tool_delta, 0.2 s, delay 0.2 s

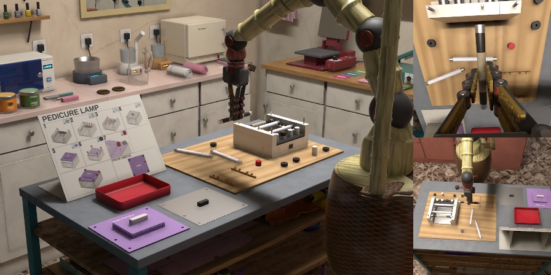R 106 650 2238, 0 100 1, 67 1 -74, 14. Base. Camera 844, 0 31 95, 100 0 0

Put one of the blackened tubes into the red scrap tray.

R376507517500499500486 B500500500
